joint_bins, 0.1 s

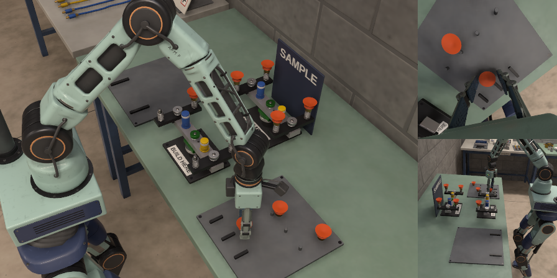R joints 11 39 -24 113 27 34 -28, 418 -230 895, 0 0 -100, -43 -90 0, 54. Torso joints 416. Base. Camera 32 -833 1935, 30 63 -72, 90 -43 0

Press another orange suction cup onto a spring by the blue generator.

128 128 128 128 128 128 128 72 128 128 128 128
